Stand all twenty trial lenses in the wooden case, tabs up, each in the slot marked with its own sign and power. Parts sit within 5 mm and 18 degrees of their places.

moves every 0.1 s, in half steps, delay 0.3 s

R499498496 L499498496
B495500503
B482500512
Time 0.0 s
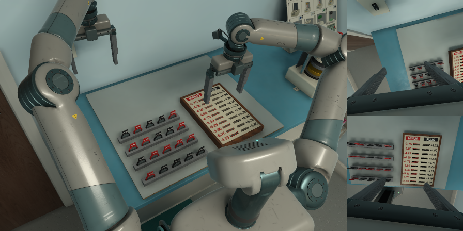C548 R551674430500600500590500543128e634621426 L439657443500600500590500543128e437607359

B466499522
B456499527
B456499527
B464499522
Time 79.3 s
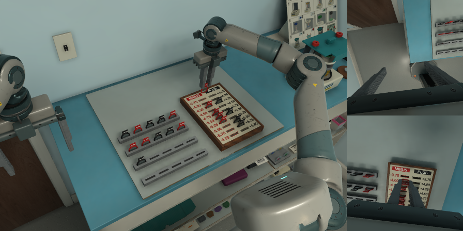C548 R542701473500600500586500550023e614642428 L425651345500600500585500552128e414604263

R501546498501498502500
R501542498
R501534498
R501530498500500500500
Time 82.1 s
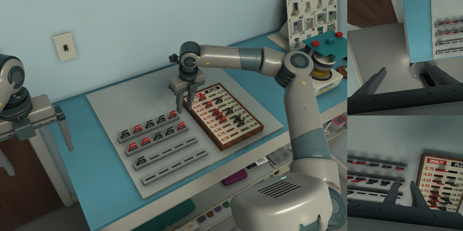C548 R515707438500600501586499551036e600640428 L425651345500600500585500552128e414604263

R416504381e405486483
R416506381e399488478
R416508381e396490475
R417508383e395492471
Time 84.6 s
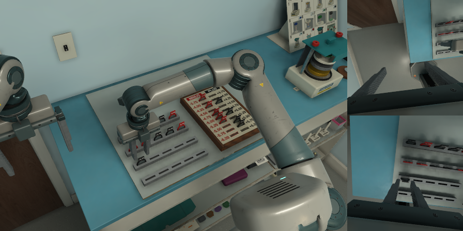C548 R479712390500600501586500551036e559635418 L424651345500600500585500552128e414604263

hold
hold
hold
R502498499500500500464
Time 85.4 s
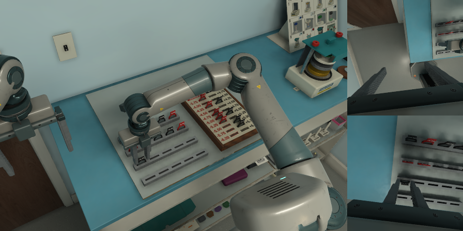C548 R480718390500600500586500551023e559638419 L424651345500600500585500552128e414604263

R504474499
R507452502
R523436514
R545430532
R571436554e581474519
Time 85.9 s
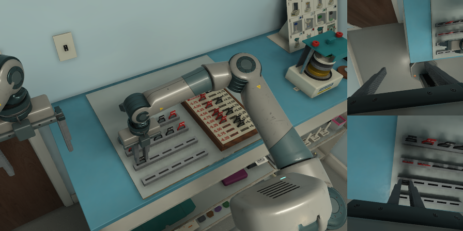C548 R480716390500600500586500551023e559636418 L424651345500600500585500552128e414604263

R592448570e602480526
R606460581e615490528
R611468585e619498527
R613474585e622506524
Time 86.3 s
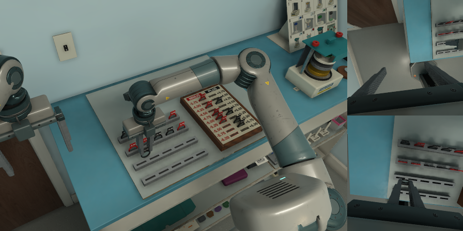C548 R487706396500600500586500551023e571632421 L424651345500600500585500552128e414604263

R614478587e618510519
R616482586e617516515
R616486588e616516509
R616488588
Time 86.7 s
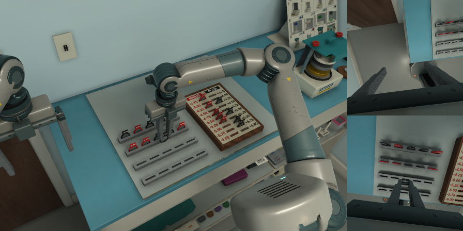C548 R506700411499600500586500551023e591632425 L424651345500600500585500552128e414604263

R615490589
R614492587
R614494587e598526493
R614498587e595526490
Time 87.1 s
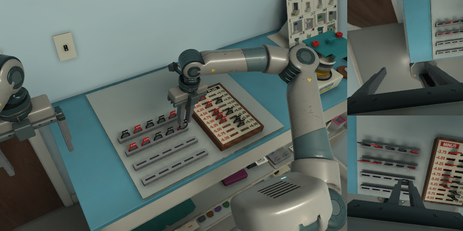C548 R522699423500600500586500551023e610635426 L425651345500600500585500552128e414604263

R614498587e588526488
R615502589e584530487
R614504587e577528485
R606508581e563528487
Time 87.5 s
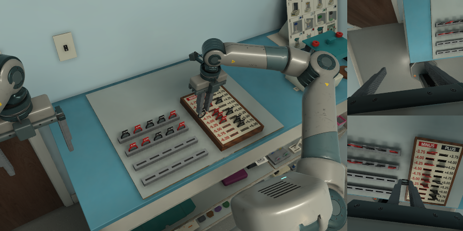C548 R540698438499600500586501551023e626639424 L425651345500600500585500552128e414604263

R592508570e554522486
R573508555
R556506540
R534504523
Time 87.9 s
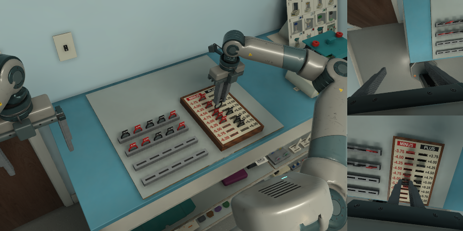C548 R558699452500600500586501551023e638644422 L425651345500600500585500552128e414604263

R518500511
hold
R502498499
hold
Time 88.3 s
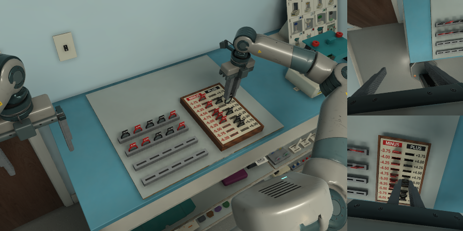C548 R566700458500600500586500551023e642645420 L425651345500600500585500552128e414604263

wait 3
R499498496
hold
hold
R497522497
R495544497
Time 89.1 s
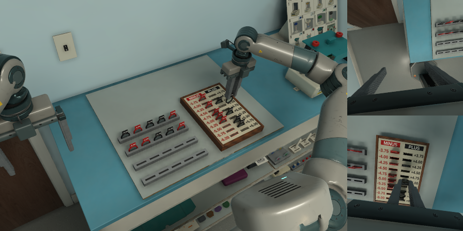C548 R567700458500600500586500551023e642645420 L425651345500600500585500552128e414604263

R497556497
R498554499
R499546498
R499542498
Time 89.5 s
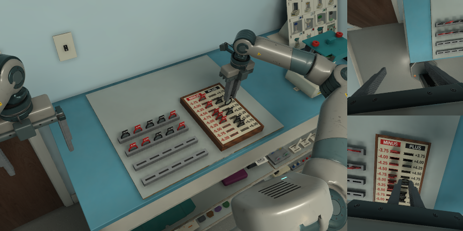C548 R566706458500600500586500551023e642648421 L425651345500600500585500552128e414604263

R499534498
R501530498
R501518498
hold
